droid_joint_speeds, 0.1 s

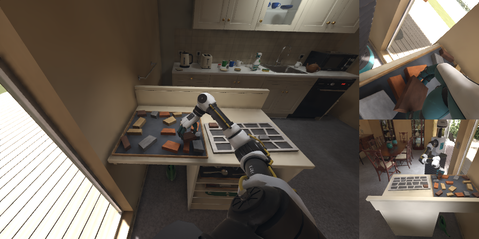R joints 26 55 94 93 -100 -61, 437 -407 966, 0 0 -100, 24 97 0, 62, tips 14 7 124, 24 86 125, 6 82 125, -10 43 56, -22 42 51. Torso joints 348. Base. Head -38 36. Camera 80 -55 1463, 62 -50 -61, -61 -79 2

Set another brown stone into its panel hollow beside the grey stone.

[0.00, 0.00, 0.00, 0.00, 0.00, 0.00, 0.50, 0.000, 0.000, 0.000, 0.000, 0.000, 0.000, 0.000, 0.000, 0.000, 0.000, 0.000, 0.000, 0.000, 0.000, 0.000, 0.000, -0.040, -0.099, -0.10, 0.00, 0.00]
